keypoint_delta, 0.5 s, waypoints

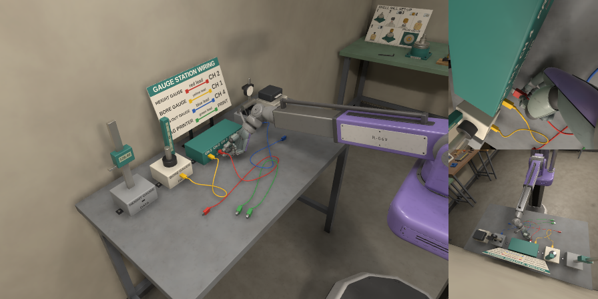R -55 816 1130, -85 14 -51, 5 98 18, 2, tips 17 55 115, 19 75 123, 1 67 125, -8 25 74, -19 28 73. Base. Camera 1720, -4 58 81, 100 6 0

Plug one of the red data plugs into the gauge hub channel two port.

R498502502500503502500494500t499521485i501487499m502488496r500500502l503500499 B500500500
